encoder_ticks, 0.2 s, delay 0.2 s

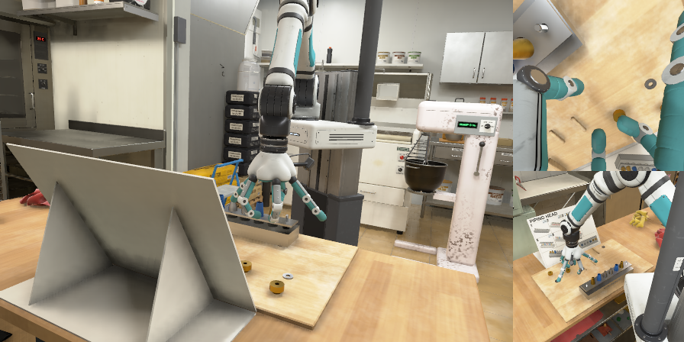R joints -49 41 99 0 39 15, 420 418 106, 0 0 -100, 82 57 0, 51, tips 0 -40 142, 111 -36 131, 18 25 133, -17 24 133, -113 -37 129. Torso joints 821. Base. Camera 830 1071 361, -48 -85 -19, -87 48 6
1488,2519,3177,2046,2496,2217,51,0,-40,142,111,-36,131,18,25,133,-17,24,133,-113,-37,129,821,0,0,2048

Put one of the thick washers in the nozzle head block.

1461,2590,3085,2048,2516,2243,33,0,-25,133,113,-36,129,14,19,133,-14,19,133,-112,-37,129,821,0,0,2048
